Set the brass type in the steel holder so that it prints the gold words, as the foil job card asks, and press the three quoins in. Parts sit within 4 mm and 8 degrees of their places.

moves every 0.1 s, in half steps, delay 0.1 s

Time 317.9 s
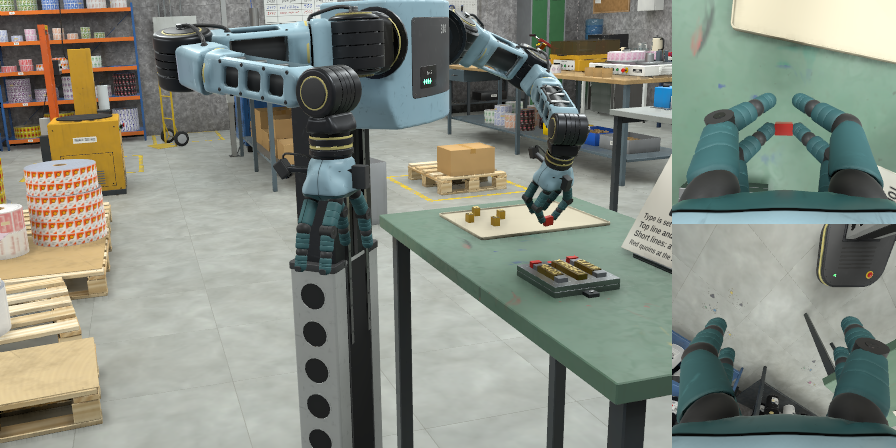C515 R500573502500600500546500589111t519434631i519566631m481566631r481434631e443507552 L616603660492590543592490538015t519516631i519484631m481483631r481516631e616526711

L463508331499520496500
L464512334499520496500e530544331
L467516356e519528347
L473518385499508497500
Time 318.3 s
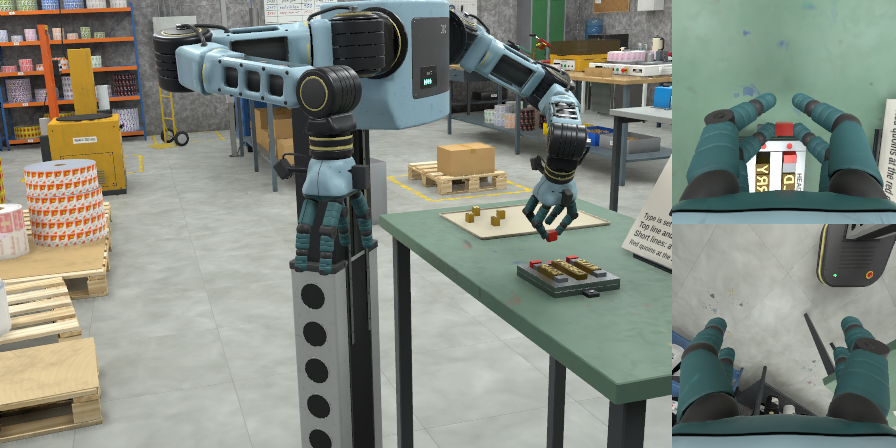C515 R500573502500600500546500589111t519434631i519566631m481566631r481434631e443507552 L611605634498590544595488528015t519516631i519484631m481484631r481517631e624537686

L481514427r500492498
hold
Lm500508497
hold
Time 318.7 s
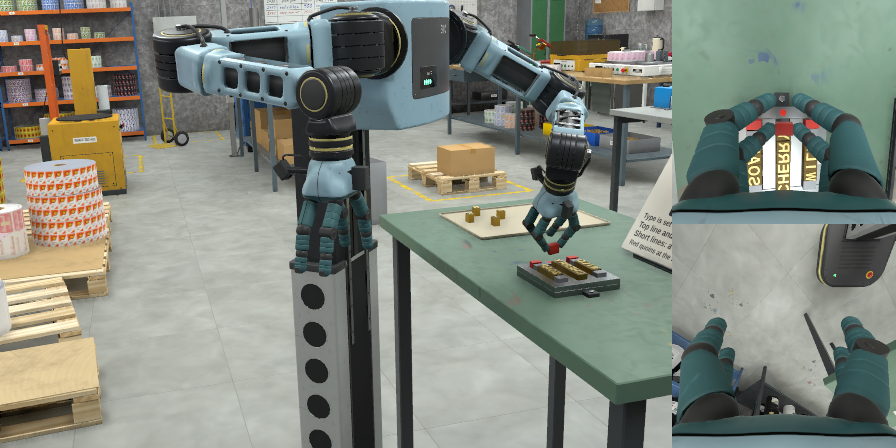C515 R500573502500600500546500589111t519434631i519566631m481566631r481434631e443507552 L608607622500590544596487526015t519516631i519484631m481484631r481517631e624540670

L499500502r500491497
hold
hold
hold
